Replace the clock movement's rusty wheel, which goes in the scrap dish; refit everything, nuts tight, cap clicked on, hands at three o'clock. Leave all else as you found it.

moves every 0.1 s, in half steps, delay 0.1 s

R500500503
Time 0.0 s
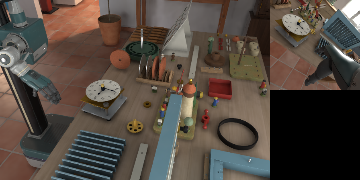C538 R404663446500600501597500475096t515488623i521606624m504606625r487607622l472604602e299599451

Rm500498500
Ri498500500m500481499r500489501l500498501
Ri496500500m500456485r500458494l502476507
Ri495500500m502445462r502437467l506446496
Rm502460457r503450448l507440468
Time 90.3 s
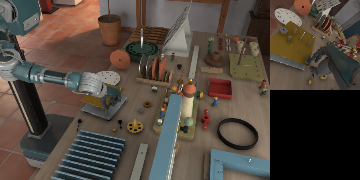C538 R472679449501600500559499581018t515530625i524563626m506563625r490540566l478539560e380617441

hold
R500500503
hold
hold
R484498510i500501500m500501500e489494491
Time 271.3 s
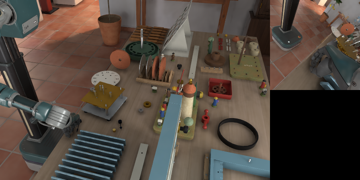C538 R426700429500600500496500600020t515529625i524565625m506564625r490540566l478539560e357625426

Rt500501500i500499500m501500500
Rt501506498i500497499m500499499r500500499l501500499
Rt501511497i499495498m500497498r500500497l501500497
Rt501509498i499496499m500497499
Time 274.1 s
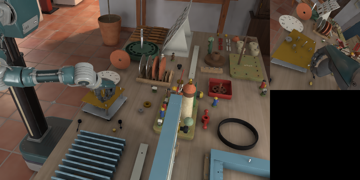C538 R467671453500600500559500581018t515531624i524564625m506562625r490543556l478542551e373620429

hold
R497500503
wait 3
R499500502
R500506503
R500510503
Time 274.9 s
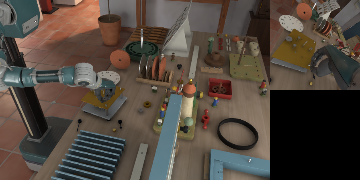C538 R467672453500600500559500581018t515531624i524564625m506562625r490543556l478542551e373620429

R499510502
R499508502
R500508503
R500510503t502510497i498494498
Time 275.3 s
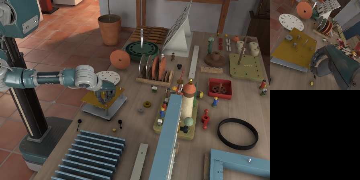C538 R467674453500600500559500581018t515531624i524564625m506562625r490543556l478542551e374621430

R499510502
R497510500
R499510502
R499510502
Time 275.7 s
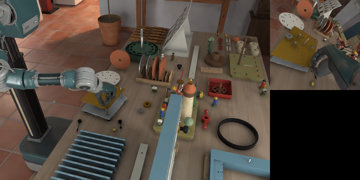C538 R467676453500600500559500581018t515531624i523564625m506562625r490543556l478542551e374622430

R499508504
R499508504
hold
hold
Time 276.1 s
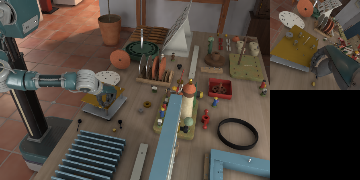C538 R467679453500600500559500581018t515530624i523564625m506562625r490543556l478542551e374623430

hold
R499500502t500506498i500496499m500498499
Rt500501500i500499500m500499500
Rt500499500i500501500m500501500
Rt500499500i500502500m500502500
Rt500498500i500502500m500503500
R497498503t500497500i500503500m500503500
Rm500503500
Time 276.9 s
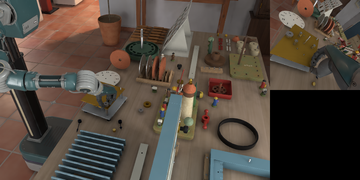C538 R467679453500600500559500581025t515527624i524568625m506566625r490543556l478542551e374623430

Rt500498500m500503500r500498504l500499503
hold
Rt500499500r500498507l501498506
R508498496
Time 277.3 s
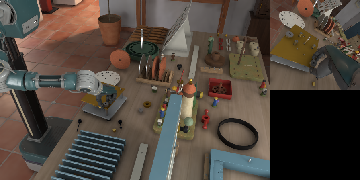C538 R467679453500600500559500581028t515525624i524569625m506568625r490541562l479540556e374623430

R527498483r500500504l500500503
R534496481m501501500r500500502l500500502
R518496491499500502500r500500502l500500502
R503498500
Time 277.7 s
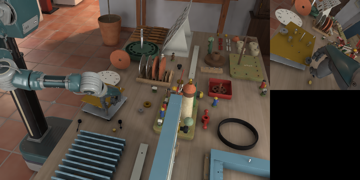C538 R473678449500600500559500581028t515525624i524569625m506569625r490540565l479540559e380623433

hold
R497498503t500504500i500495500m500496500
hold
Rt500504500m500496500
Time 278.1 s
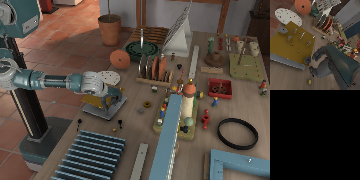C538 R473678449500600500559501581021t515529624i524564625m507566625r490541566l479540559e380623433

Rm500499500
Rt500500501
Rt500501500i500498500m500499500
R491498514t500506498i500496499m500497499r500500499l500500499
R480498538t500501500i500501500m500499501r500500501l500499500
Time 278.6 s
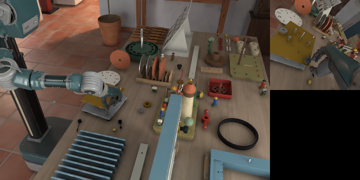C538 R472678451500600500559501581014t515533624i524561625m507563624r490541565l478540559e379623433

R462498546i500502500
R440500539t502498501m500501501r500500501e449494474
R445500517t508503500
R489498478t507506499
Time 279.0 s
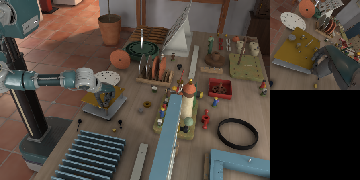C538 R462678457500600499558501581020t514528625i524564625m507564626r490540566l478539559e370622428

R535500454t501502499
R564502459
R550502486500502500500t499500500m499493498
R505498525i499495499
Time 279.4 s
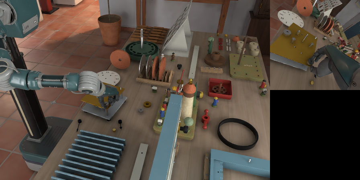C538 R472679450499600500559500581019t515530624i524565625m507564626r490540566l478539559e379623433

R461496548i500499500m500499500
R435496542m500501500
R445498520t507504500m500501500
R492498478t505505500
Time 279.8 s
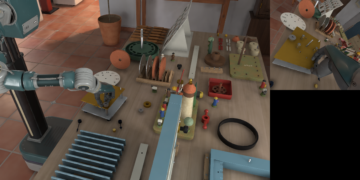C538 R462678457500600500559500581020t514529624i524564625m506564625r490540566l478539559e369623428

R535500454t501501500e540496514
R564502459
R550502486m499493498
R507500526i499495499
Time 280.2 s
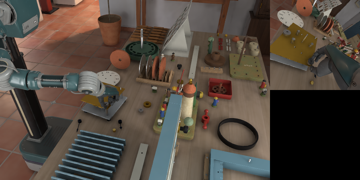C538 R472679450499600500559500581019t516530624i524565626m506564625r490540566l478539559e379623433

R461496548i500499500m500499500
R435494542
R444496518m500501500
R491498477t505505499
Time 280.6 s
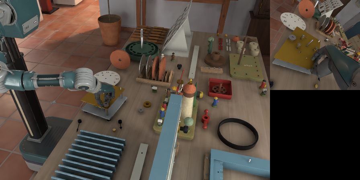C538 R462678456500600499559500581020t514529625i524564626m506563625r490540566l478539559e369622428

R537502455t501501500
R564502459
R551502485t499500500m499493498
R507498526e509496502
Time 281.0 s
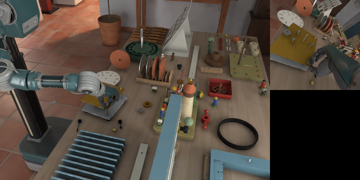C538 R472679450500600500559500581020t515530625i524565626m506564625r490540566l478539559e379623433

R461496551m500499500e467494481
R435496542
R444498518t508504500
R491498477t506506499
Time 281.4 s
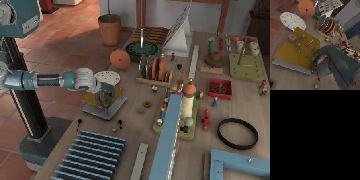C538 R462678457500600500559500581020t514529625i524564626m506563625r490540566l478539559e369622428

R537500455t501501500
R564502459
R551502485
R505500525
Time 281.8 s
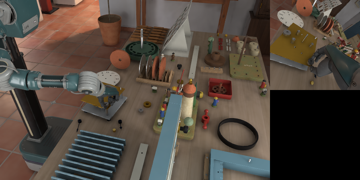C538 R472679450500600500559500581019t515530624i524565626m506564625r490540566l478539559e379623433

R461496551
R435496542
R445498517e458492479
R491498477t505505499
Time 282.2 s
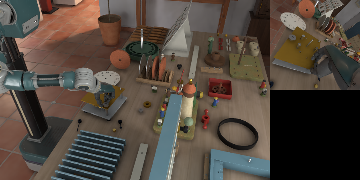C538 R462678456500600500559500581020t515529625i524564626m506564625r490540566l478539559e369622428

R537500455t501502500
R564502459
R551502485t499500500m499493498
R507498526m500498500
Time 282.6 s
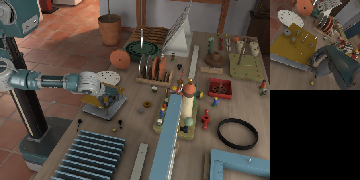C538 R472679450500600500559500581019t515530625i524565626m506563625r490540566l478539559e379623433

R462496549
R435496542m500501500
R444498518t508504500
R491498477
